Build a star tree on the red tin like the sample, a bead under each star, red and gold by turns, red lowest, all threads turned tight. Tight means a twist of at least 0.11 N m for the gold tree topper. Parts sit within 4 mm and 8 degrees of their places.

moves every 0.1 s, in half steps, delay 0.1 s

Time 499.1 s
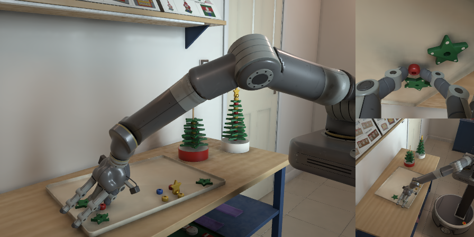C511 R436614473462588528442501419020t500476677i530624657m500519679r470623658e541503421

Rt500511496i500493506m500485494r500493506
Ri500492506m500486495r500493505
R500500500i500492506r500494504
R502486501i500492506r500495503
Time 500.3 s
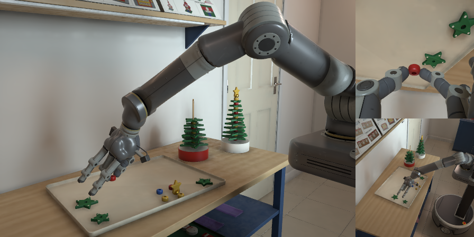C511 R444592486461588528442500419018t500477676i530602673m500518678r470600674e548484427

R546448575501504498500t500509497i500497501m500487495
R547450578t500508498i500496501m500488496r500497501e521456535
R548452576498504499500t500508497m500487495e521458535
R549454579498504499500t500509497i500498501m500485495e521460539
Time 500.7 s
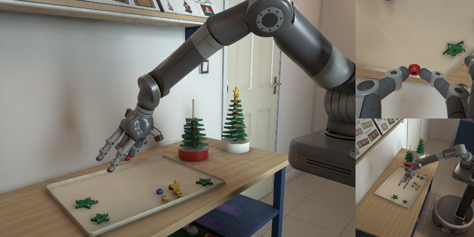C511 R455581503462588529440500420017t500478676i530596675m500518678r470596676e553472436

R547454578501504498500e523462540
R546454580501504498500e523466540
R547454578500506500500m500485494
R549454579
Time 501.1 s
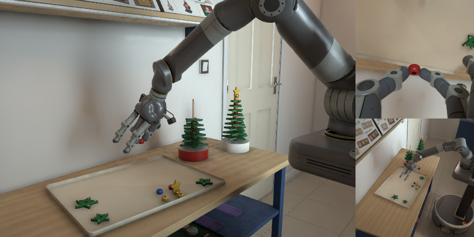C511 R466570520463588529438500422017t500478676i530595676m500518678r470595676e559463445

R549454579500504500500t500508497m500488495
R548456581501504498500t500507498m500489496e519478534
R547456578501504498500t500508497m500488495e517482530
R547454578500504500500t500507498m500489496e519482534
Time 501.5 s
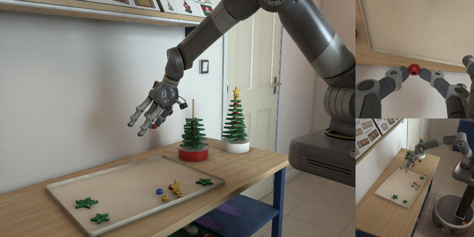C511 R477560538464588530436500424017t500478676i530594676m500518678r470595676e564456454

R549454579500506500500t500508497m500487495e520482536
R548456581t500509497m500486495e518486537
R547456578500504500500t500506498m500490496
R549458579500504500500t500505498i500501500m500492497r500501500
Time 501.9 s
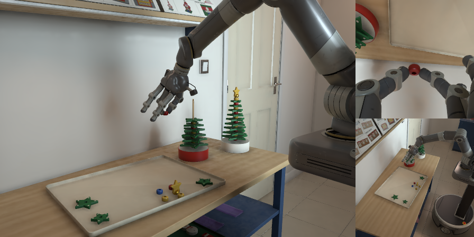C511 R487550555465588532433500425017t500478676i530594676m500518678r470595676e569452462

R548458581500504500500t500504499i500502499m500493498r500502499
R550462581500504500500i500504498r500504498e507498537
R548462581500504500500i500504498r500504498
R550466581i500505498r500504498
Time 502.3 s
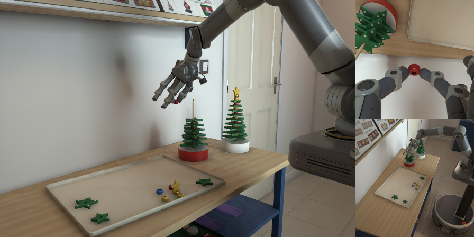C511 R498541573466588532431500427018t500477676i530596675m500518678r470597675e572450470

R551470584500504500500
R550480581i500502499m500492497r500502499
R548490576m500493497r500502499e496512545
R541498566502502501500i500501499
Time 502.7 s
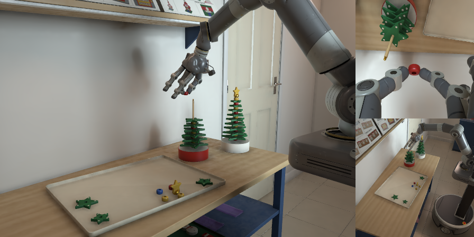C511 R509535591467588533430500429018t500477676i530601673m500518678r470600673e573451481

R531504555
R521512535
R513516519
R505510507
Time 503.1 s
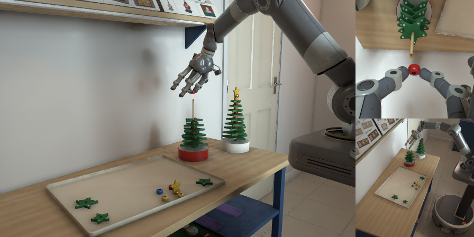C511 R517536603467588533429500430018t500477676i530602673m500518678r470601673e573454489

hold
R500500500
R500500500
R500502500
R500512500
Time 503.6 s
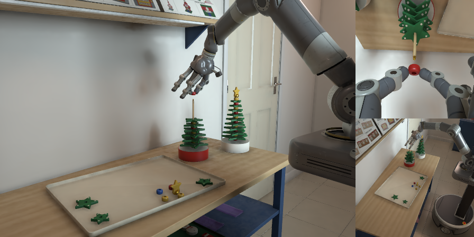C511 R517537604467588534429500430018t500477676i530602673m500518678r470601673e573454490

R500524500
R500524500
R502518501
R501514498
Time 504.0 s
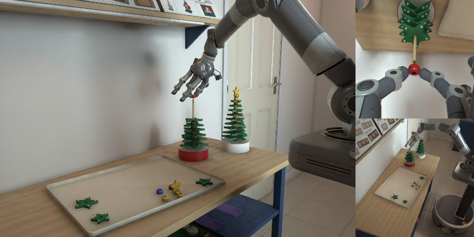C511 R517541604467588534429500430018t500477676i530602673m500518678r470601673e572455490

R501514498
R500516500
R500518500
R500528500
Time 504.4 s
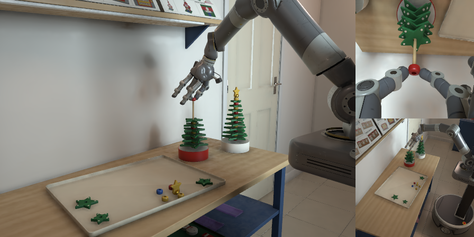C511 R518544604467588534429500430018t500477676i530602673m500518678r470601673e572455491

R502540501e486512507
R500556500
R500564500
R502558501t500506498i500499501m500492497
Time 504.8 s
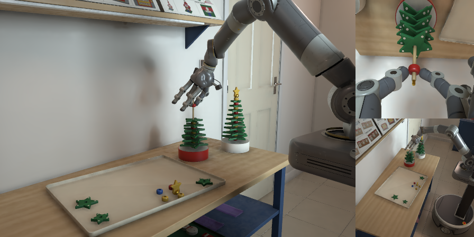C511 R517553604467588534429500430018t500477676i530602673m500518678r470601673e569458493

R501550498t500507498i500496502m500491497r500497501
R501536498t500505498i500497502m500494498r500498501
R501524498i500499500m500493498
R502512501i500501499r500502500
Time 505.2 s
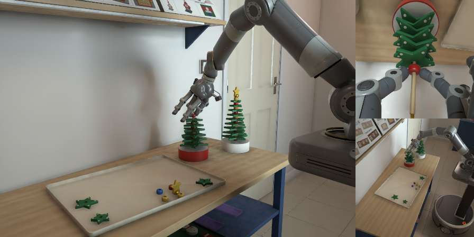C511 R517565604467588534429500430017t500477676i530600674m500518678r470599674e568460496

Ri500502499r500502499
Rt500504499
Ri500502499r500501499
Rt500503499m500495498
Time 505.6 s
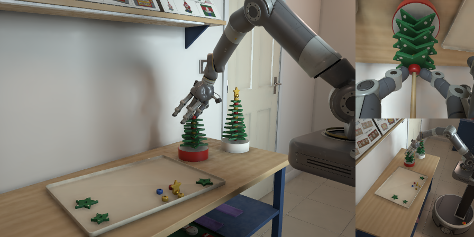C511 R518566604467588534429500430018t500477676i530601673m500519678r470601673e567461497

Rt500501500i500499500m500498500r500500501
R500500500t500499500m500501500r500499501
Rt500498500m500502500
Rt500497500m500503500r500499500
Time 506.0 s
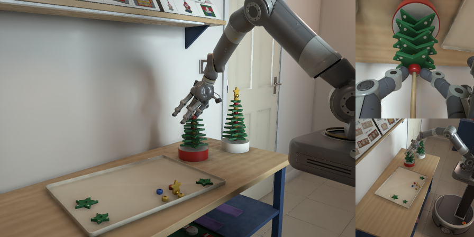C511 R518566604467588534429500430019t500476676i530601673m500519679r470602673e567461497

Rt500496500m500504500
Rt500489500i500511494m500512500r500512493
Rt500491500i500518489r500516490
Ri500518488r500516489
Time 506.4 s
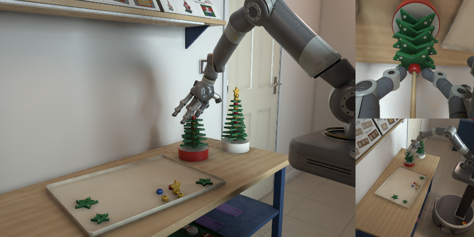C511 R518566604467588534429500430030t500471676i530603672m500525678r470604672e567461497

Ri500512491r500512490
Ri500507494r500509493
R504492495t500497500i500504496m500503500
R510474489i500503498
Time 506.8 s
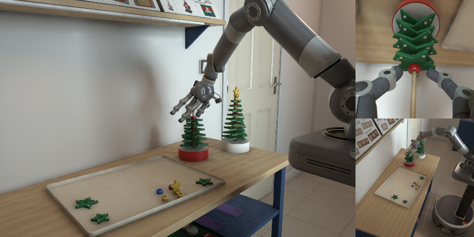C511 R518566604467588534429500430044t500465676i530622659m500533678r470622659e567461497

R524464474500498500500e520472472
R544468450498496499500e535458459
R540482430499496497500r500500499
R507498415499496497500
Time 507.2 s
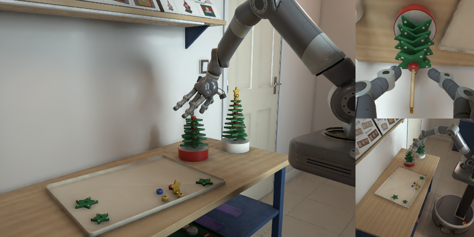C511 R523560597466588533430500429049t500463676i530625657m500535679r470624658e573454491

R472514407498494499500r500502498
R448520409499494497500
R439520415497494496500e484502455
R434520420496492498500e478508458
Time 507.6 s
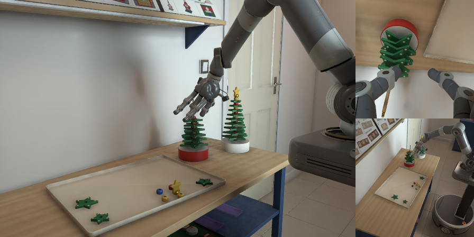C511 R519562578466588532433501426049t500463676i530625657m500535679r470622660e577448480

R432522423498492499500
R430520424499492497500
R428520423499490497500
R427522425498490499500e469516467
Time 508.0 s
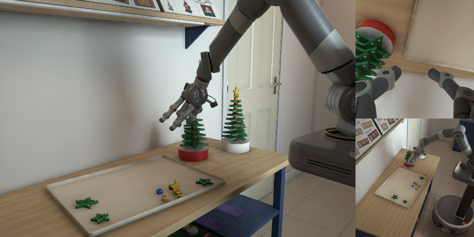C511 R504566561466589528437501422049t500463676i530625657m500535679r470623659e572450471

R428522428496492498500
R426522427498490499500
R428522428498490499500
R428520428498490499500e466528464
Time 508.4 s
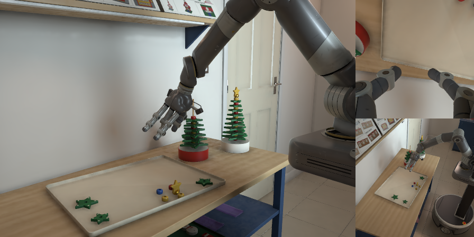C511 R488571544465590525443500418049t500463676i530625657m500535679r470623659e565455464

R426520427499490497500
R425522424499490497500
R428522428498490499500
R429522431498490499500
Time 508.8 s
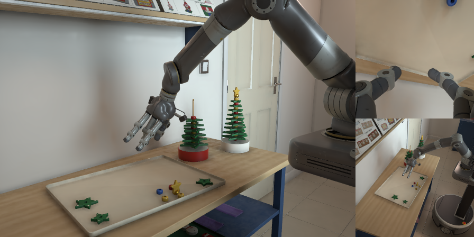C511 R471576528465591521449501414049t500463676i530625657m500535679r470623659e557462456

R428522428500492500500e467542467
R427522425498492499500e466546464
R426522427498490499500e468546469
R427524430500492500500
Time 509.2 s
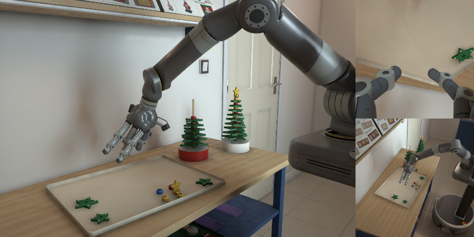C511 R455581512465592518455500411049t500463676i530625657m500535679r470623659e550471449

R428526428500492500500
R428528428498492499500
R431532431498494499500
R432536434499494502500e469566481
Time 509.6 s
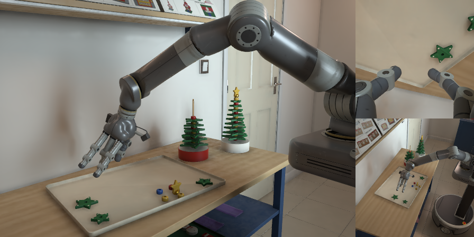C511 R438587496466593515460501408049t500463676i530625657m500535679r470623659e542483444

R439540438499494502500
R451546450
R467546471499498502500
R485542489
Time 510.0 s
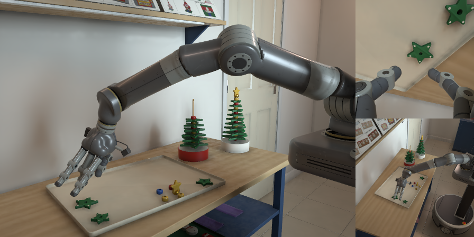C511 R425596482466593514463501407049t500463676i530625657m500535679r470623659e536498441

R496530498
R502514501
hold
R500498500
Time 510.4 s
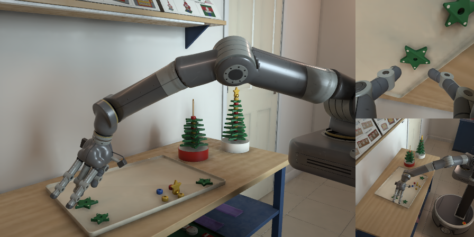C511 R423603481465593514464500407049t500463676i530625657m500535679r470623659e534502442

hold
R500508500t500506500m500494500r500502498
R503522499
R503532499t500506500m500494500
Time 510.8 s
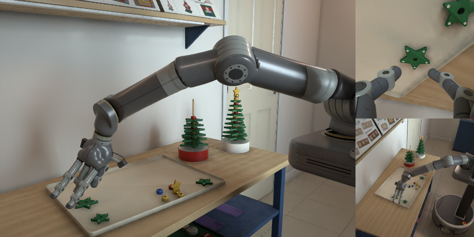C511 R423604481465593514464500407047t500464676i530625657m500534679r470623659e534503442

R503534499t500506500m500494500r500502498
R500526500t500506500m500494500
R500518500t500506500m500494500
R500512500t500506500m500494500
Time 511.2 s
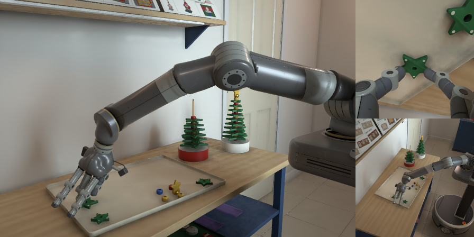C511 R423610480465593514464500407031t500471676i530625657m500526679r470622660e533506442

R502508501t500506500m500494500
Rt500506500m500494500
Rt500506500m500498500
Rt500506500
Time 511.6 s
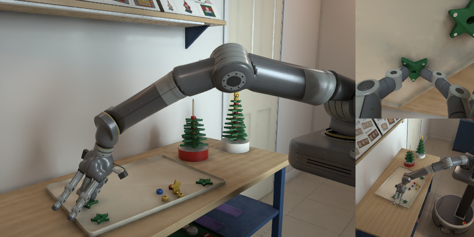C511 R423612480465593514464500407018t500478676i530625657m500520679r470622660e533507442

Rt500507497i500499501m500489496r500502498
Rt500513494i500495504m500477491r500499501
Rt500520490i500492507m500467484r500495504
Ri500493506r500492506
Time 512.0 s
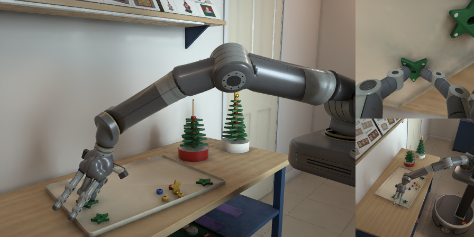C511 R423612481465593513464500407017t500479676i530623659m500520679r470621661e533507443

Ri500492506r500492506
Ri500491506r500492506
R500494500i500493505r500492505e501502494
R500478500i500492505r500495503e504494491
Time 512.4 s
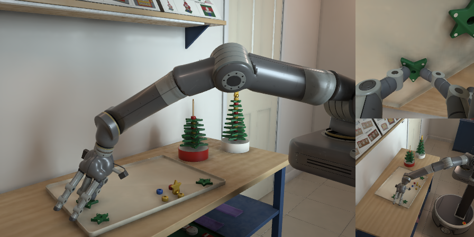C511 R423612480465593513464500407017t500479676i530613666m500520679r470612668e533507443

R505456507i500492505
R514436518i500494504r500495502
R525428532i500494503r500495503
R537430549500504500500r500494503
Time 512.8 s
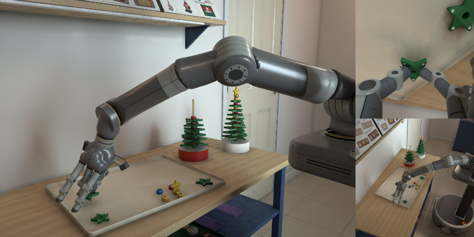C511 R425604482465593514464500407017t500479676i530605672m500520679r470605671e535501442

R547434560501506498500r500494503
R551438564501508498500i500496502r500496502e526442510
R552442567501508498500i500495502r500496501e525448512
R553446570500508500500e525450517
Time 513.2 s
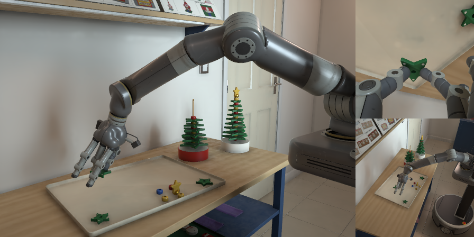C511 R434589494465593515461500408017t500479676i530600674m500520679r470598675e540486444

R554448572498510499500i500497501r500497501
R557448571499512497500
R557450571501512498500
R557452571501510498500
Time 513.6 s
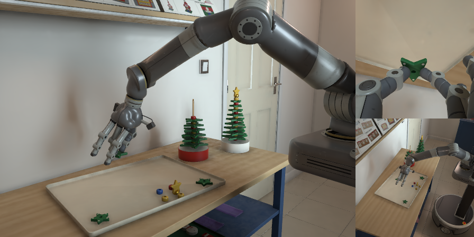C511 R447577510466593517454500411017t500479676i530595676m500520679r470595676e547475449

R556454573501512498500e522468519
R556454573500512500500e521472517
R555454571500512500500
R556452573501514498500
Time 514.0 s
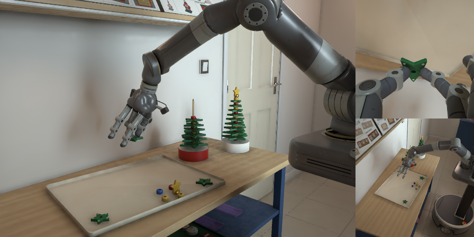C511 R459567526468593520447500415017t500479676i530595676m500520679r470594676e553467454

R558452574501514498500
R555454571500512500500e520480523
R557454571500512500500e516484521
R557454571499512497500
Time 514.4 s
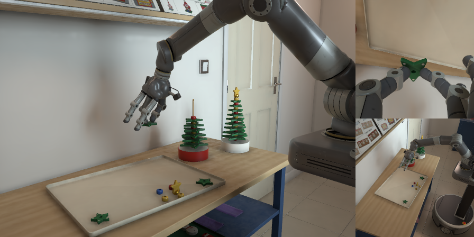C511 R472556542470592523439500421017t500479676i530595676m500520679r470594676e558461459

R556454573501512498500
R556454573500512500500
R558456574500512500500
R556456573500512500500e509492527
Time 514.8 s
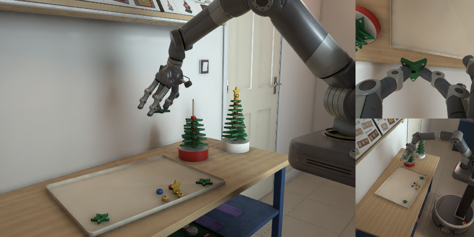C511 R484546558472593525432500427017t500479676i530595676m500520679r470594676e563457465

R556458573501512498500e507496528
R556460573501510498500e509496533
R559462575500510500500e510498536
R560466578500510500500e508500539
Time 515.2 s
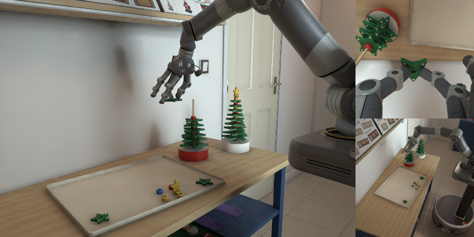C511 R497537574475593528426500433017t500479676i530595676m500520679r470594676e565455472

R559472575500508500500e509502542
R558482574500506500500e506504543
R553492570502506501500
R545502559
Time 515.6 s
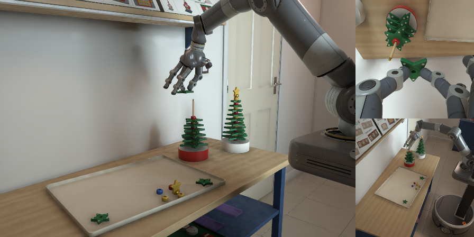C511 R510531591477593529422500437017t500479676i530595676m500520679r470594676e567456481

R533510542
R521514526
R512514512
hold
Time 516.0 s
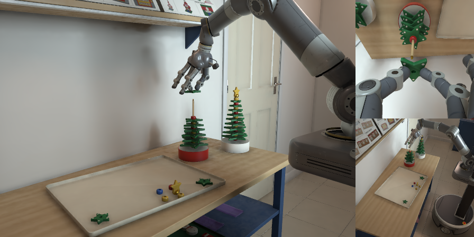C511 R518532601477593530421500439017t500479676i530595676m500520679r470594676e568457488

hold
hold
hold
R499510502
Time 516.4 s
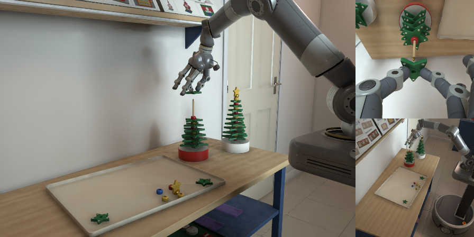C511 R519533601477593530421500439017t500479676i530595676m500520679r470594676e568457488

R501520503
R502524501
R500522500
R500520500e489508499
